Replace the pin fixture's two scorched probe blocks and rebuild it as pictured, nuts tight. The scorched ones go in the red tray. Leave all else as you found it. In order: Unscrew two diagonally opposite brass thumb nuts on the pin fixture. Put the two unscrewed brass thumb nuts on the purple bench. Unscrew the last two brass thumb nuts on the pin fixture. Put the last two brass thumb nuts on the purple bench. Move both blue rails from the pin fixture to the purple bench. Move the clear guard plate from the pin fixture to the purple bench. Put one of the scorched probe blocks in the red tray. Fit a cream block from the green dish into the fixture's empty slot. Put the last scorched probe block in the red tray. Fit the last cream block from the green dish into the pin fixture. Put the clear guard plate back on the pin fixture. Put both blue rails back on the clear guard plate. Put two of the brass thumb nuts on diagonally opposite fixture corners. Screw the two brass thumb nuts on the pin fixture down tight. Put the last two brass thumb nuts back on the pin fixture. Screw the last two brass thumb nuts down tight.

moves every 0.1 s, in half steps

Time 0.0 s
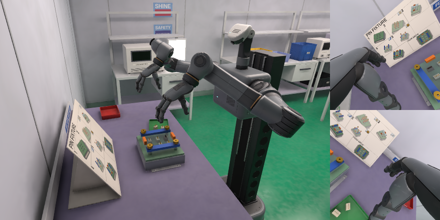C525 R479604537500600500406500465096t517487622i529606624m506607625r482607621e513593625 L508597441501600500594499534096t517513622i529394623m506393625r482393621e604591416

hold
R500496500 L500496500
R500484500e500484500 L500484500e500484500
R500470500e500468500 L500470500e500468500
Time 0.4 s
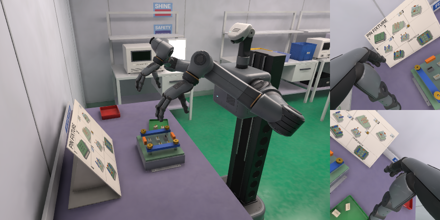C525 R478601536500600500406500465096t517487622i529606624m506607625r482607621e513592625 L507595441501600500594499534096t517513622i529394623m506393625r482393621e604590416

R502458500e500458500 L502456500e500458500
R502448500e500452500 L502448500e498454500
R500444500e498450498 L500444500e496452501
R500452502e498456498 L500452500e498454500
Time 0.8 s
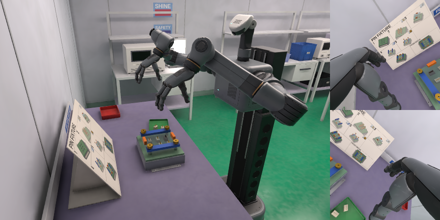C525 R479590537500600500406500465096t517487622i529606624m506607625r482607621e513581625 L508583441500600500594500534096t517513622i529394623m506393625r482393621e603580416

R500458500e500460500 L500460500e500458500
R500458500e500456500 L500458500e500458500
R500460500e500458500 L502460500e500458500
R500458500e500458500 L502458500e500458500
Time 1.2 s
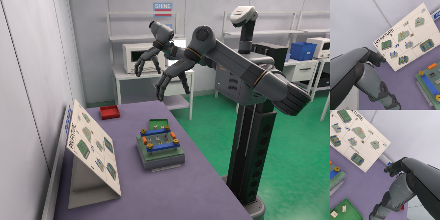C525 R479581537500600500406500465096t517487622i529606624m506607625r482607621e513572625 L508574441501600500594499534096t517513622i529394623m506393625r482393621e603570416

R500460500e500458502 L500460500e502458500
R500468500e502464502 L500470502e504464499
R500482500e502476502 L500482500e504474499
hold
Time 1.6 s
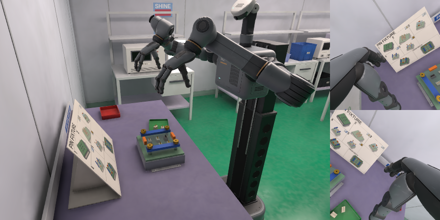C525 R479575537500600500406500465096t517487622i529606623m506607625r482607621e513564625 L508568441500600500594499534096t517513622i529394623m506393625r482393621e604563416

hold
hold
hold
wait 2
Lr501508501
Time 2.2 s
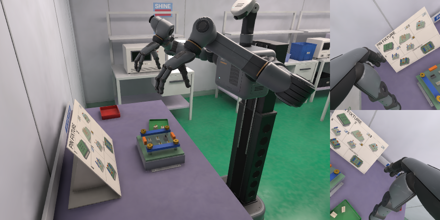C525 R479575537500600500406500465096t517487622i529606623m506607625r482607621e513564625 L508569441501600500594499534096t517513622i529394623m506393625r482393621e604563416

Lr503537497
Lr505562472
Lr504555453
Lr502529451
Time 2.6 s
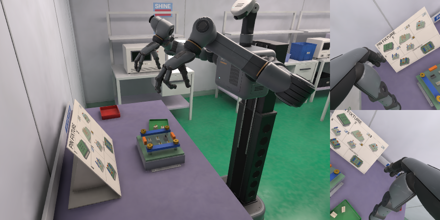C525 R479575536500600500406500465096t517487622i529606623m506607625r482607621e513564625 L508569441501600500594499534096t517513622i529394623m506393625r487454596e604563416

Lr500506472
hold
Lr500500497
Lr500500498
Rr501492501
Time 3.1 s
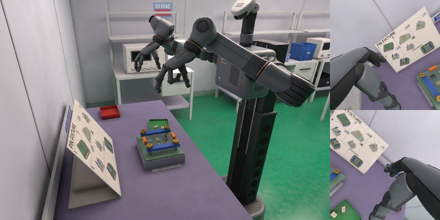C525 R479575536500600500406500465096t517487622i529606623m506607625r482607621e513564625 L508569441501600500594499534096t517513622i529394623m506393625r487460567e604563416

Rr503463497
Rr505438472
Rr504446451
Rr502472455
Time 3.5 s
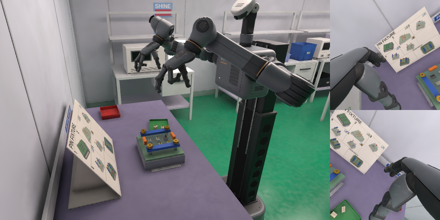C525 R479575537500600500406500465096t517487622i529606623m506607625r487546596e513564625 L508569441500600500594499534096t517513622i529394623m506393625r487460567e604563416

Rr500493475
hold
Rr500500494
hold
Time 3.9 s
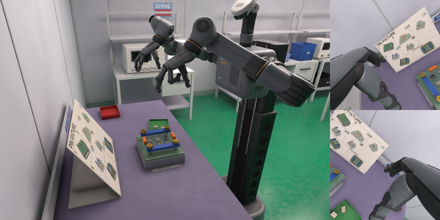C525 R479575537500600500406500465096t517487622i529606623m506607625r487539570e513564625 L508569441501600500594499534096t517513622i529394623m506393625r487460567e604563416

R505502495497500497500
R511504488494500492500
R519508480488500489500e500498500
R525510471483502484500e500498500
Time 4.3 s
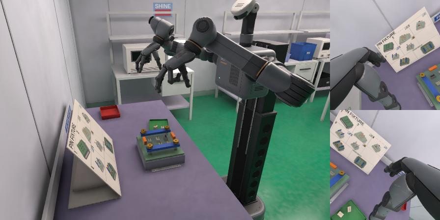C525 R481576534505600495406503465096t517487622i529606623m506607625r487540567e513565625 L508569441500600500594499534096t517513622i529394623m506393625r487460567e604563416

R535510465477504476500e500502500
R542510458472506469500e500504502
R548508453470506462500e500504502
R555504449468510454500e500504502
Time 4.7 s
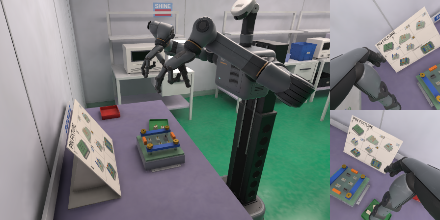C525 R491578524526593475407517467096t517487622i529606623m506607625r487540567e513565625 L508569441500600500594499534096t517513622i529394623m506393625r487460567e604563416

R559496448465516447500e500506500
R562486446463520438500e500510500
R562478444463524428500e500508500
R553466447463530418500e500508500
